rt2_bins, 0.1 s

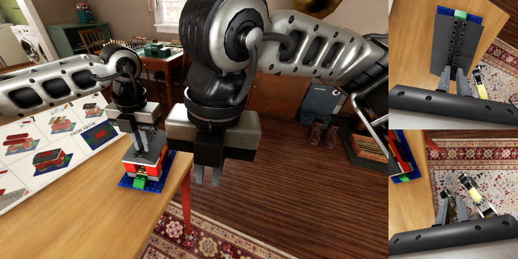R 274 -91 182, -1 1 -100, -46 -89 0, 15. L 457 21 115, -1 0 -100, -46 -89 0, 15. Base. Camera 123 -24 410, 76 -22 -62, -28 -96 0

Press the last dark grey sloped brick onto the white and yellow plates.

0 128 128 128 128 128 128 221 127 125 130 128 128 128 221 128 128 128
